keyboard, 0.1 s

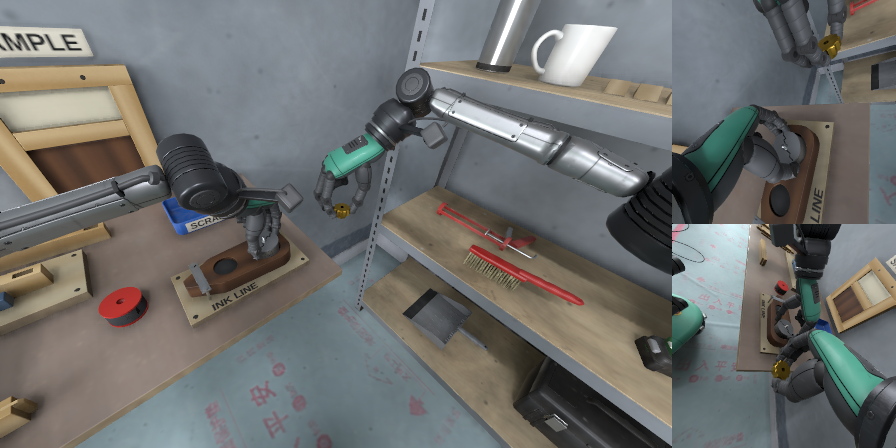R 31 277 379, 0 100 -1, -97 -1 -23, 23, tips 15 27 124, 24 65 125, 6 64 125, -10 43 56, -22 42 51. L -112 334 341, 0 100 0, -18 0 -98, 49, tips 15 -14 125, 24 -78 126, 6 -78 126, -10 -40 66, -21 -39 60. Base. Camera 393, 5 64 77, 100 -7 0

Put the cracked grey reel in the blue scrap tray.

R> x15 L> x15 thumb 0 -7 -1 index 0 3 0 middle 0 3 -1 ring 0 0 -2 little 1 0 -2
